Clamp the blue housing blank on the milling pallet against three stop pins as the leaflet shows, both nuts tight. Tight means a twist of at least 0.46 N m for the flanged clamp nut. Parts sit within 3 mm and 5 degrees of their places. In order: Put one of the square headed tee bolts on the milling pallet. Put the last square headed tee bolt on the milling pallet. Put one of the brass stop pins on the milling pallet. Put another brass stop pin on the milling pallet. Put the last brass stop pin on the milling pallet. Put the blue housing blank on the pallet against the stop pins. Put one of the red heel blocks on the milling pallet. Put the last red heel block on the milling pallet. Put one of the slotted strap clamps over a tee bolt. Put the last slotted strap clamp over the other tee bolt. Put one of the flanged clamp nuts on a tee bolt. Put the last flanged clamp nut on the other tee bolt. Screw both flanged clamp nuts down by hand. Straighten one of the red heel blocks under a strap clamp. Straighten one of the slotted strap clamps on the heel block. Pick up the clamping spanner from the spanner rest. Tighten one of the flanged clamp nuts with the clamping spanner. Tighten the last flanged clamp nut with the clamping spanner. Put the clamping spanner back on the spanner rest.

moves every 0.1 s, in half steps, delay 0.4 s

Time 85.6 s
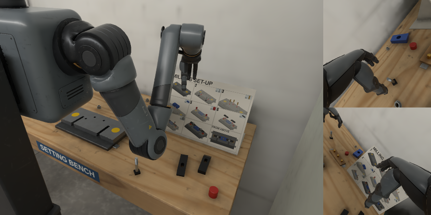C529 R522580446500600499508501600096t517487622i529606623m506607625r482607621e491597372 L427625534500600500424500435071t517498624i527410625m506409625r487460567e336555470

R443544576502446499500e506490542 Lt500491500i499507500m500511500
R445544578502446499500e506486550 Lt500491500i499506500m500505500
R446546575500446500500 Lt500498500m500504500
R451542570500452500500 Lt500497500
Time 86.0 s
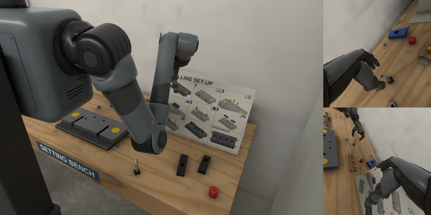C529 R509590463500600499467501595096t517487622i529606623m506607625r482607621e492596377 L427632533500600500424500435043t517484624i526425625m506424625r487460567e337558469

R463530552502464501500 Lt500494499i500504499m500505499r500500499
R474520534502476501500 Lt500499500i500501500m500501500
R487508514502488499500 Lt500499500
hold
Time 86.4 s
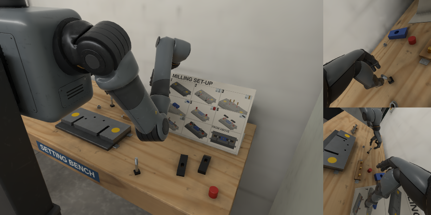C529 R498600479500600499433501575096t517487622i529606623m506607625r482607621e495592389 L427632534500600500424500435030t517478624i526431625m506431625r487460567e337558469

L500498500m500499500r500500501
R502500499
L500508500
L499526496
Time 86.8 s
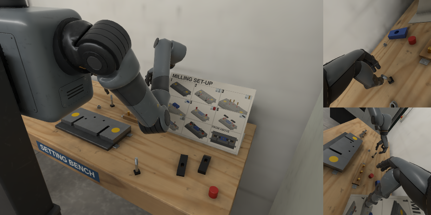C529 R494603484500600500425500566096t517487622i529606623m506607625r482607621e495591392 L427632534500600500424500435026t517475624i525432625m506432625r487460566e337558469

L498542494
L499550496
L498550499
L500548500e518518497
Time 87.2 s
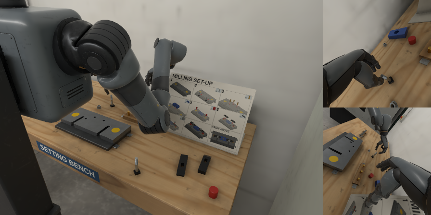C529 R494603484500600500425500566096t517487622i529606623m506607625r482607621e495591392 L427634533500600500424500435027t517475624i525432625m506432624r487460567e338559469

L500538500e514512498
L500518500
hold
hold
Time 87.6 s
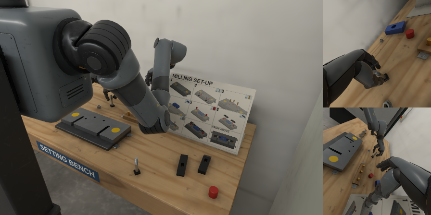C529 R494603484500600500425500567096t517487622i529606623m506607625r482607621e495591392 L427645533500600500424500435027t517475624i525432625m506432624r487460567e341564468

Lt500498500i500502500m500502500
Lt500494500i499506500m500505500
hold
Lt500495500i499506500m500505500
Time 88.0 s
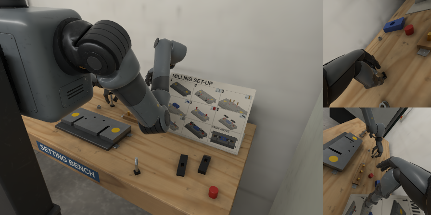C529 R494603484500600500425500567096t517487622i529606623m506607625r482607621e495591392 L427647533500600500424500435027t517475624i525432625m506432624r487460567e342565467

Lt500495500i499506500m500505500
Lt500495500i499506500m500505500
Lt500495500i499506500m500505500
Lt500495500i499507500m500505500
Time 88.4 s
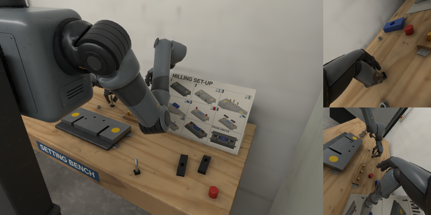C529 R494603484500600500425500567096t517487622i529606623m506607625r482607621e495591392 L427647533500600500424500435016t517470624i525438625m506437625r487460567e342565467

Lt500500499i500502499m500505500
Lm500505500
Lt500494498i500506498m500501499r500500499
Lt501483495i499510497m500504497r500500497
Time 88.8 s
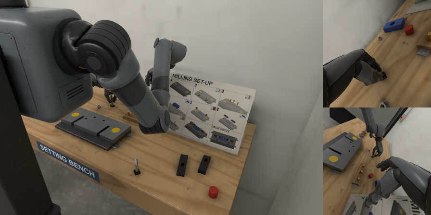C529 R494603484500600500425500567096t517487622i529606623m506607625r482607621e495591392 L427647533500600500424500435006t517465624i524444626m506443625r487460567e342564467

L500498500t502477493i499512497m500506496
L502478499i499511496m500508496r500500497
L499454498t503481494r500500497
L480448472502496499500i499512495r500500497
